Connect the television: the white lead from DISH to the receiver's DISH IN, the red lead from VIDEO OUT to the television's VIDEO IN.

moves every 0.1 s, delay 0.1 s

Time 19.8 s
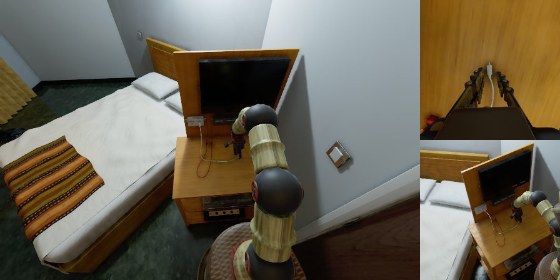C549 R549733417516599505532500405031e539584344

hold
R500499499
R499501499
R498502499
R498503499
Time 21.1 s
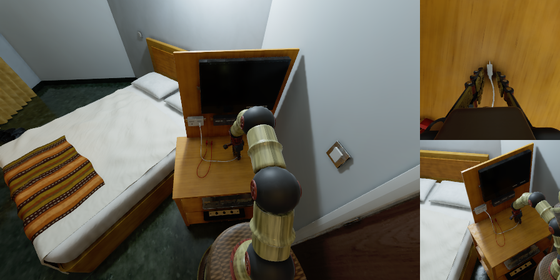C549 R549737417517598505533499406030e539588346

R500501499
R500498499
hold
hold
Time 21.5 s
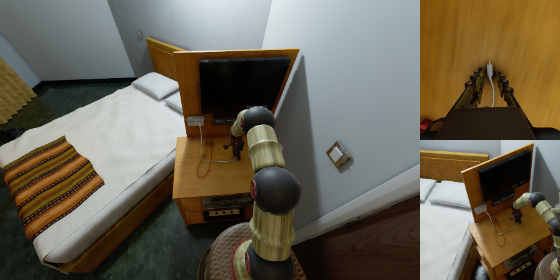C549 R549737418517598506533500406030e539588346

hold
hold
hold
R500499499500500500470
R500500499
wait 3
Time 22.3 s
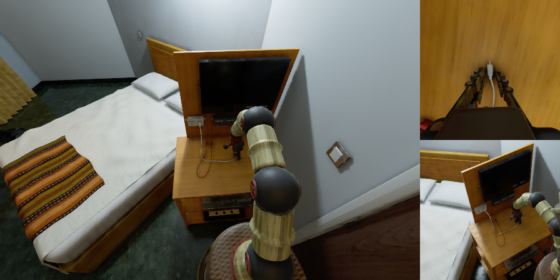C549 R549738418517598506533500406028e539588346

R500500498500500500500
hold
R500499498
hold
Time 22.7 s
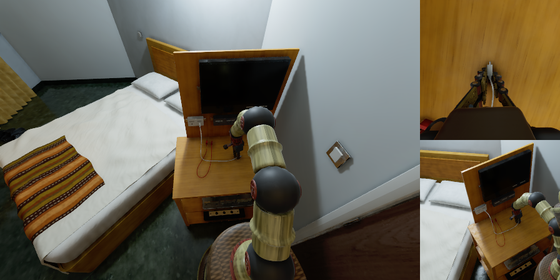C549 R549738418517598506533500406013e539588346

hold
R500492499
R500485499
R499477500500498500500
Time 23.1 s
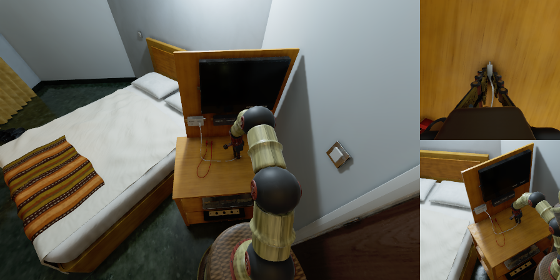C549 R549736417517598506533500406012e539587346

R497473499500495500500
R492466502499488501500
R486463504498481501500
R479463506498476501500
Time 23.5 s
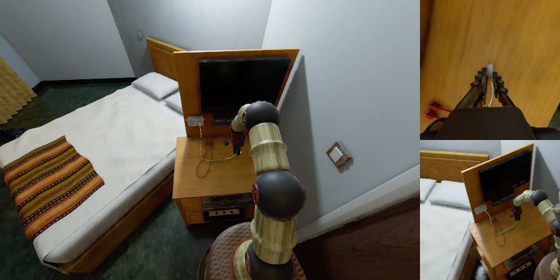C549 R546724418515599507545500411012e538580342

R475467508499472502500
R473470509499471502500
R473472509499470501500
R474474508500470501500
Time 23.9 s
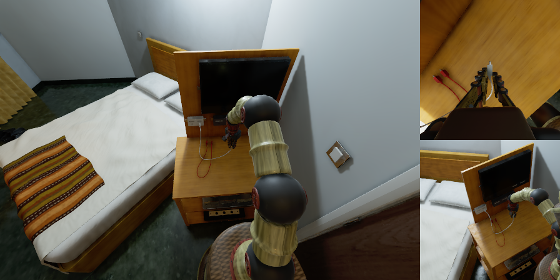C549 R536710422509599511578500437012e535571337

R474474510501470501500
R473473513501470500500
R474474518501471500500
R478479526502473500500
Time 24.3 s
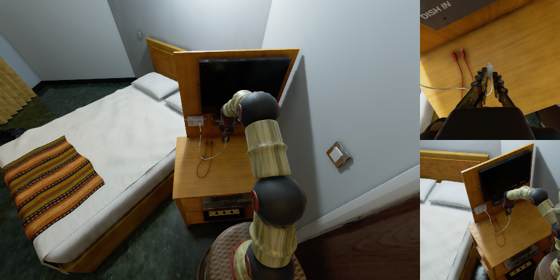C549 R523698429502599515599500483012e531567335

R482484531502476500500
R489490531502484500500
R494494527502491500500
R498496521501496500500
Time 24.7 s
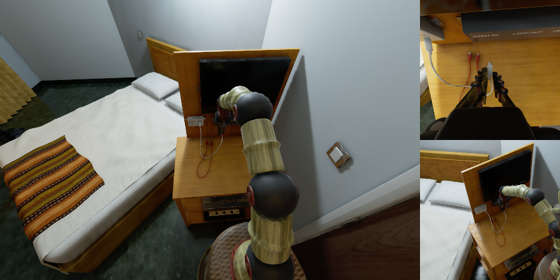C549 R517694442499599516600500509012e530572340

R499496517
R500498508
R500499502
hold
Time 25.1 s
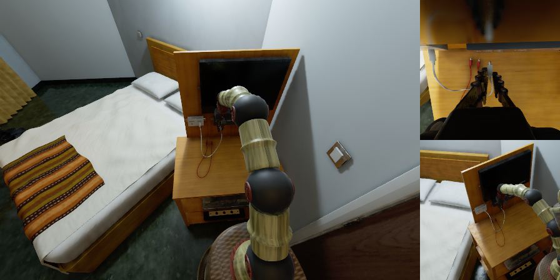C549 R517694447498599516600500510012e530575343

hold
hold
hold
hold
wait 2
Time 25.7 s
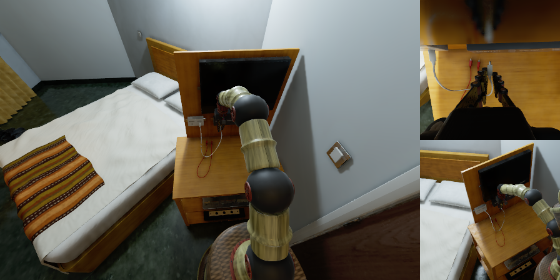C549 R517694447498599517600500510012e530575343

hold
R501498498
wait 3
R500498500
R500497502500499500500
R500496503
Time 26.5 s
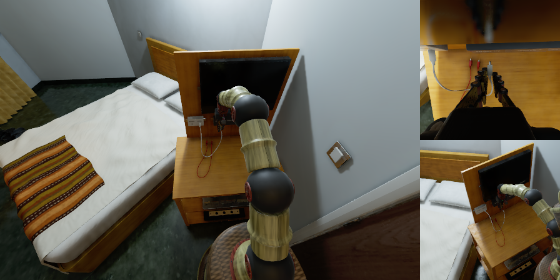C549 R517694447498599517600500510012e530575343

R500497503501499500500
R499498502
R499497502500499500500
R500496503
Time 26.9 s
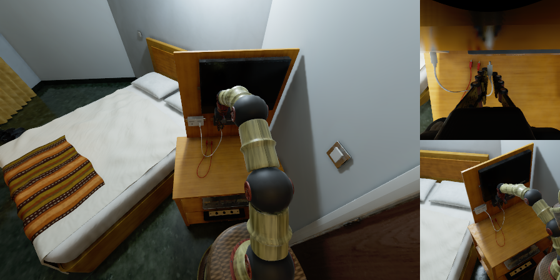C549 R516693450498598517599500512012e530576344

R500497503500499500500
R500498504
R500499504
R500501503
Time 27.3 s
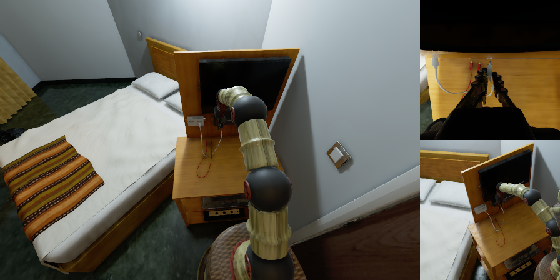C549 R516693452498599517599500512012e530577345

R500501502
R499499502
R500498502
R500498502
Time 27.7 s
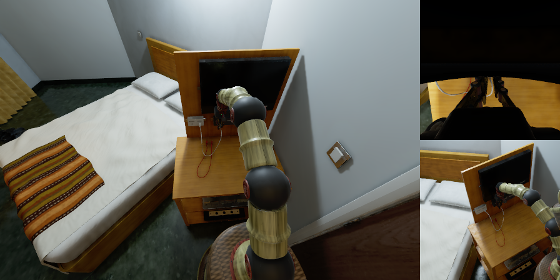C549 R516694453498599517599500512012e529579346

R500497503
R500497505
R500497507
R500496507
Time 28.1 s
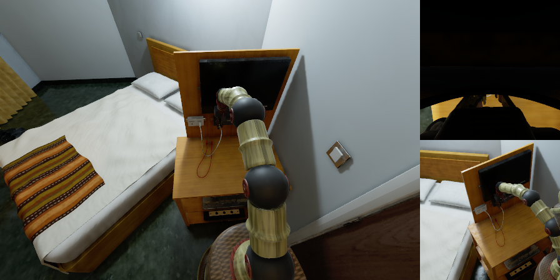C549 R516694454498599516599500513012e529580348

R500496508
R500496508
hold
R500496503
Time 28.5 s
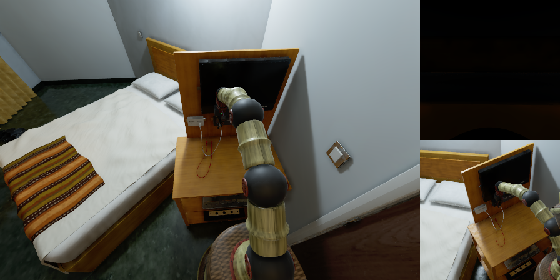C549 R516694456498599515599500513012e529582349

R501497501
R501498499
R501498498
hold
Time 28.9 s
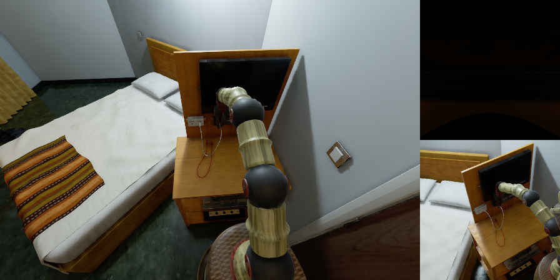C549 R516694455498599517599500513012e529581348

hold
hold
R501498497
hold
hold
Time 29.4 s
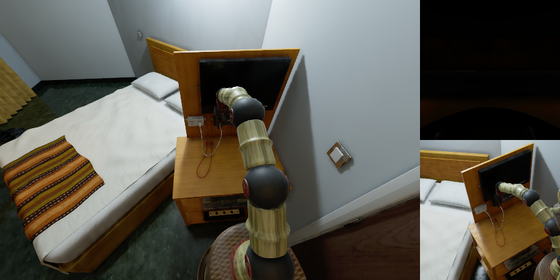C549 R516694454498598517599500513012e529580347

hold
R500498498
hold
hold
hold
R501498498500500500518
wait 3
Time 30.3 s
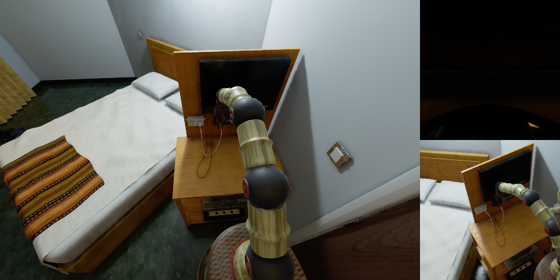C549 R516694454498598517599500513015e530580347

hold
hold
hold
hold
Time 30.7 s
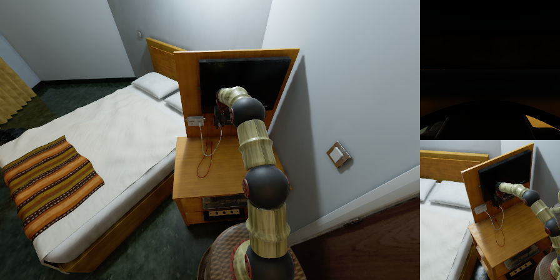C549 R516694455498598517599500512031e529580347

R500492496
R501485494
R501479490
R502478485
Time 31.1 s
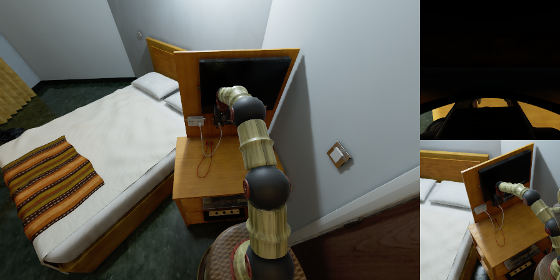C549 R516690453498598517599500512031e530576344

R502481475
R503488464499501501500
R503495457499506501500
R501500454498511502500
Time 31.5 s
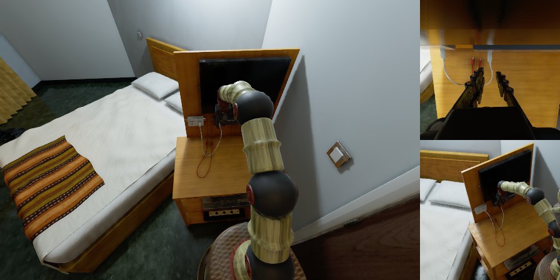C549 R517684443498598517599500512031e530568337

R494506450497517503500
R487512447496523503500
R479518449495527503500
R474521453495528503500
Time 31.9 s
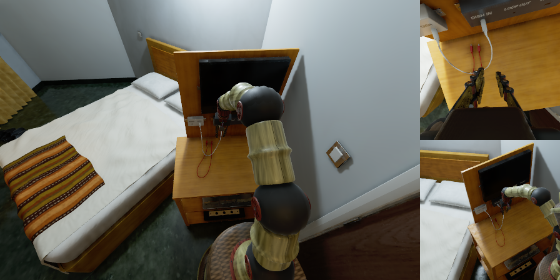C549 R514687423498599515599504487031e529558326

R472523457495528503500
R472523460495529503500
R472524460495530503500
R472525460496529503500
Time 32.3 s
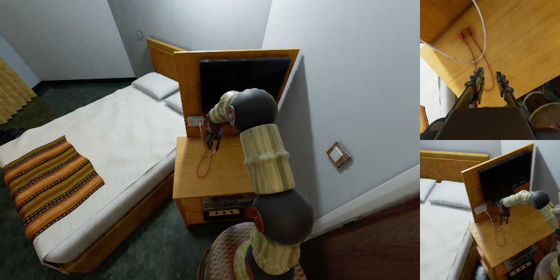C549 R503697404499600509584505446030e523557322

R473528460496529502500
R474533462496528502500
R479540468496525501500
R486544475497521501500
